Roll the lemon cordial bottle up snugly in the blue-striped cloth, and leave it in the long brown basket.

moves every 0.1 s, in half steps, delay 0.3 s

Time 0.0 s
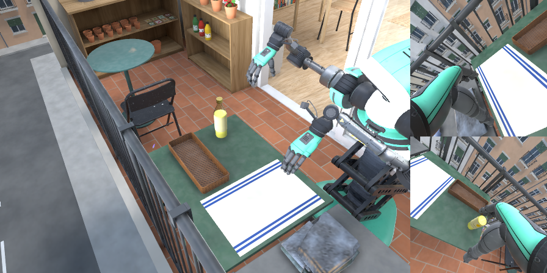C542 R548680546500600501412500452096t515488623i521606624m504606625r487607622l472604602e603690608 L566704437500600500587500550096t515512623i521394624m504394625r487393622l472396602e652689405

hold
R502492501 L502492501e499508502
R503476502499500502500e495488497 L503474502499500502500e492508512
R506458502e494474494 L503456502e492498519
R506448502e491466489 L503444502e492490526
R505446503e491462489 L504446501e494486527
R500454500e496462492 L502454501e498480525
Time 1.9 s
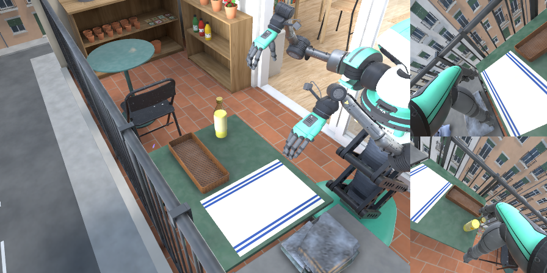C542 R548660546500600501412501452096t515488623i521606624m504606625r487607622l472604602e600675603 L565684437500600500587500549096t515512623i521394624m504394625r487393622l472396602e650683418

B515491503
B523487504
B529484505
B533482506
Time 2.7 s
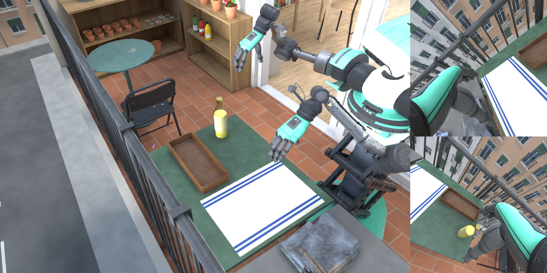C542 R531660543500600501413501450096t515488623i521606624m504606625r487607622l472604602e584675602 L550684435500600500586500551096t515512623i521394624m504394625r487393622l472396602e637683417

B526486504
L504496501 B519490503
B512493502
hold
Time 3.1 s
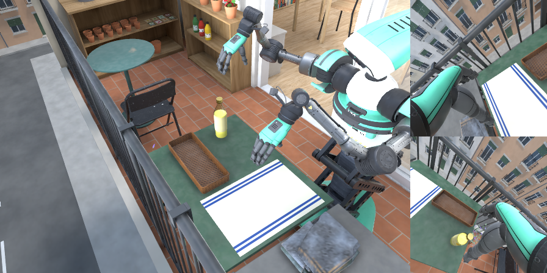C542 R514660540501600501414501449096t515488623i521606624m504606625r487607622l472604602e566675599 L535684432500600500585500552096t515512623i521394624m504394625r487393622l472396602e622683416

hold
hold
hold
hold
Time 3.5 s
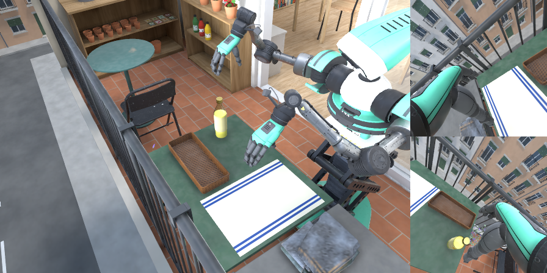C542 R509660539500600501414501448096t515488623i521606624m504606625r487607622l472604602e559675598 L531684431500600500585500553096t515512623i521394624m504394625r487393622l472396602e616683416

hold
hold
Ri501500500m501500500r500484501l500495502
Ri502500500r500456492l502471507
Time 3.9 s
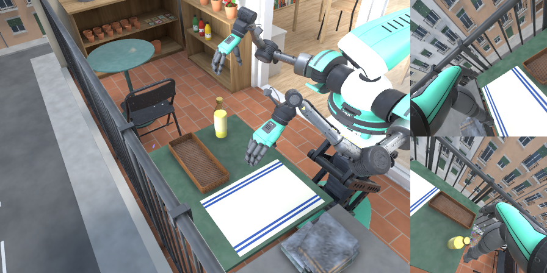C542 R510660539500600501414501448096t515488623i521606624m504606625r487607622l472604602e559675599 L531684432500600500585500553096t515512623i521394624m504394625r487393622l472396602e616683416

Ri502500500m502500500r502439465l506443491
Rr503454448l507443463
Rl504469455
Rr501497482l500493469
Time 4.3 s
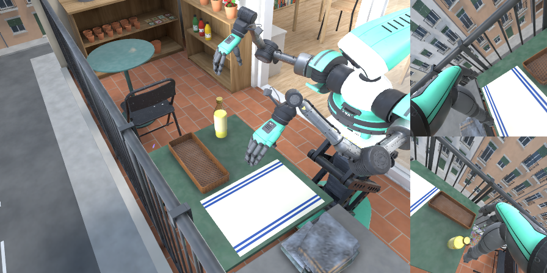C542 R510660539500600501414500448096t515488623i523605624m505606625r487572618l473584609e559675599 L531683432500600500585501553096t515512623i521394624m504394625r487393622l472396602e616683416

Rl500500490
R502500501r500501496l501501495 Lt500499500i500501500m500502500r500502500l500501501
R497520512491504499500 L512506496t500493501i500507501m500507500r500507500l500505503e512502486
R491546528479508496500l500501499 L527518492500502500500t500488501i500512501m500512500r500512500l500508504e526506469
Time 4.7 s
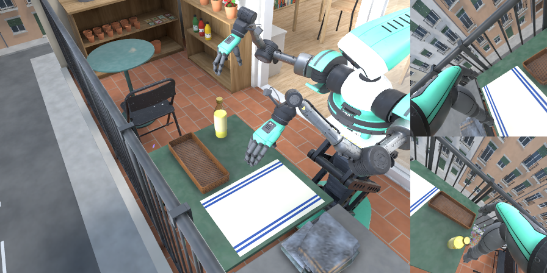C542 R510660539500600501414501448096t515488623i523606624m506606625r490539570l478538563e559675599 L531683432500600500585500553096t515512623i521394624m504394625r487393622l472396602e616683416

R489564541471512493500r500500499l500500499 L539526488500504500500t500485501i500514501m500512500r500512500l500508504e537518460
R489572548467516492500l500499500 L548530486500504500500t500487500i500512500m500512500r500512500l501508504
R488576550466516494500l501500500 L552534484500504500500t500497500i500501500m500501500r500506500l501506503
R488578550464516493500e614474560 L553536482501506498500t500485500i500507500m500505500r500506500l500508502
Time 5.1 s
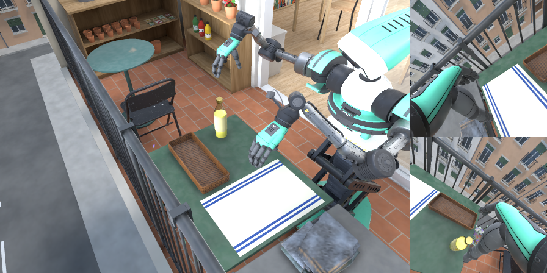C542 R508666543502600491412498452096t515488623i523606624m506606625r490540567l479539560e565676605 L535686430499600499585501552083t515502624i521405625m504403625r488403622l472402606e619684412

R487580549464516493500 L552536480501506498500t500497500i500503500r500503500l500505501
R487580549464516493500 L551536481501506498500m500505500r500503500
R487580549466516494500 L553538482i500501500m500503500l500502500
R487580549466516494500 L553538482501504498500
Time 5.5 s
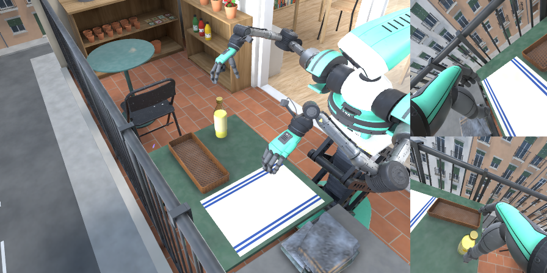C542 R506682552505594467407492463096t515488623i523606624m506606625r490540566l479539560e588671621 L546693427499600500587501549061t515489625i521414626m504411625r488413622l473414610e628691405

R487580549466516494500 L553536482501506498500l499496498
R488580547466516494500 L553536482
R490580544467516492500 L553536482500504500500
R490580539467516492500 L553538482500506500500l499495498
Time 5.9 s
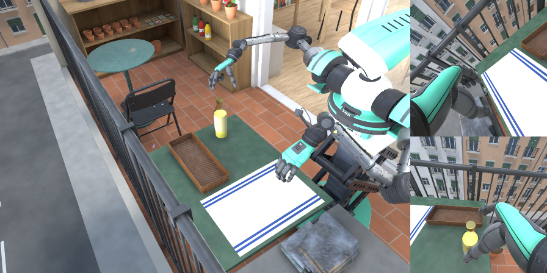C542 R503699561504583444404488476096t515488623i523606624m506606625r490540566l479539560e602671625 L557701423499600500589501546060t515491624i521416626m504415625r488415622l474420611e639698398

R491578532467516492500 L554538481501506498500
R492576526467516492500e512564501 L553538482501504498500
R495574518467516492500 L554536483501504498500
R497572512466516494500e514588490 L553536482500504500500e581496487
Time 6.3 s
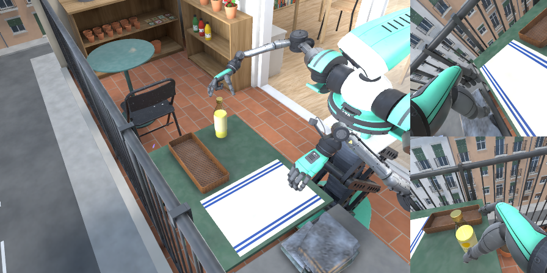C542 R501715569500566425401489490096t515488623i523606624m506606625r490540566l479539560e606677626 L568709419499600500591501542060t515491624i521416626m504415625r488415622l473417611e653704394

R499570504467516492500e520594485 L551536481500504500500
R501568496467516492500e518600476 L549534485501504498500e574494497
R500562493470514494500e517590471 L543528486501504498500e564496502
R500554493474512495500e517580468 L537526488501504498500
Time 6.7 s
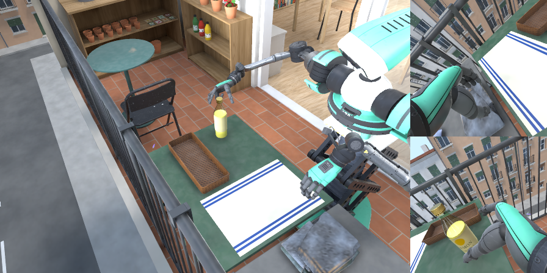C542 R500730572493545411400493504096t515488623i523606624m506606625r490540566l479539560e608692626 L579717416499600500592501539060t515491624i521416626m504415625r488415622l473417611e669705391

R502534494483508496500 L523516491
L509506497
R500502500
R500500500500500500500
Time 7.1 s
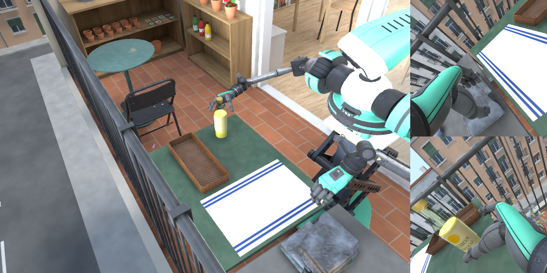C542 R499742570486525404401500514096t515488623i523606624m506606625r490540566l479539560e611712620 L588723413500600500593500536060t515491624i521416626m504415625r488415622l473417611e684703391

R500500500
Rt500501500i500495501m500498500
R498504482t500505501i500492501m500495500e499510494
R495510458i500493501m500495500e496522488
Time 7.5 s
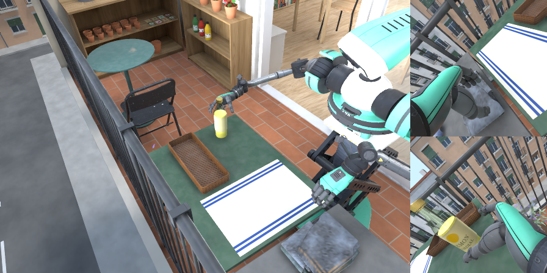C542 R499742569486524404401500515096t515488623i523606624m506606625r490540566l479539560e612714618 L588724413500600501593499536060t515491624i521416626m504415625r488415622l473417611e686703391

R492514440t500507501i501495500m500495500
R493516435t500506501i501495500m500495500e495538475
R496514437t500505500i500496500m500495500e507580442
R496514445t500504500i500495500m500495500e511600418
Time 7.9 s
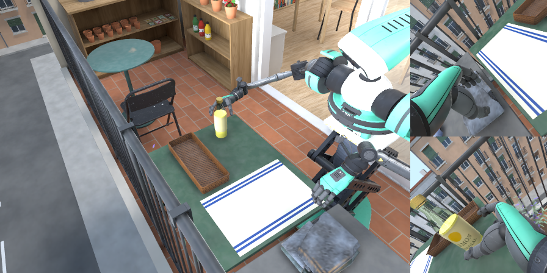C542 R499744564486524404401500515092t515493624i523597626m506601625r490540566l479539560e611717617 L588724413500600501593499537060t515491624i521416626m504415625r488415622l473417611e686703391

R496510463t500504500i500495500m500495500e506568437
R497504483t500505500i500496500m500495500
Ri500495500m500495500
Rt500504500i500495500m500495500
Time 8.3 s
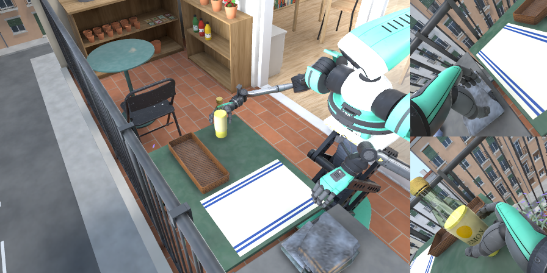C542 R497747551486523404401500515079t515499624i524591626m506595625r490540566l479539560e612731606 L588724413500600501593499537060t515491624i521416626m504415625r488415622l473417611e686703391

Rt500504500i500495500m500495500
Rt500504500i500495500m500495500
Rt500504500i500495500m500495500
Rt500499500i500501500m500495500
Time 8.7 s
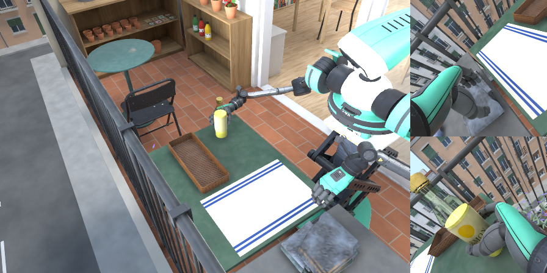C542 R497747550486524404401500515067t515504625i524585625m506589625r490540566l479539560e612734603 L588724413500600501593499536060t515491624i521416626m504415625r488415622l473417611e686703391

Ri500501500m500495500
Rt500505500i500498500m500499500
Rt501521499i499490499m500492498r500500498l500500498
Rt502535495i499483498m500485496r500500497
Rt503540492i498480497m500481495r500500497l500500497
Rr500500497
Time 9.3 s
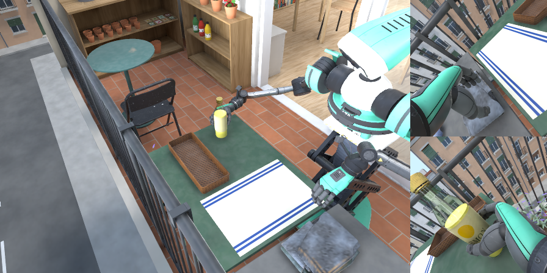C542 R497747550486524404401500515062t515506624i524583626m506583625r490540566l479539560e612734603 L588724413500600501593499537060t515491624i521416626m504415625r488415622l473417611e686703391

Rt503540491i498479496m499480495r500500497l501500498
Rr500500497l501501498
Rr500500497l500501498
R500478500504500501500e496478524
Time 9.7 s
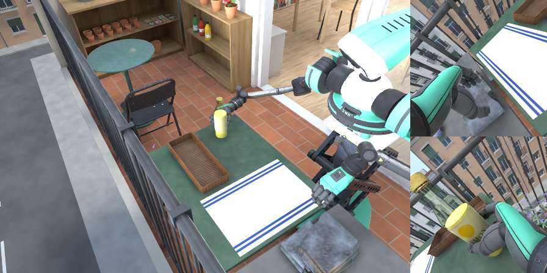C542 R497747550486524404401500515059t515508625i524582625m506582625r490540562l479539556e612734603 L588724413500600501593499537060t515491624i521416626m504415625r488415622l473417611e686703391

R501452498508498503500m500480495r500501497l500500498e489444553
R506426484514494504500e479414570
R514418464523490506500t508540491i499480497l500501498e473402566
R523440436530486506500e464402553
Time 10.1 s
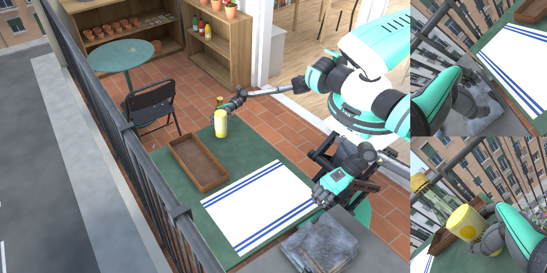C542 R497746550486527405401500515058t512508624i523581625m505582625r490540559l479540554e612732605 L588724413501600501593499537060t515491624i521416626m504415625r488415622l473417611e686703391

R528468418532486507500r499501499l500501499e449392543
R531490417530486506500e441392530
R530496424526486505500e438396517
R530496426521486504500t508540491r500502499e442426500
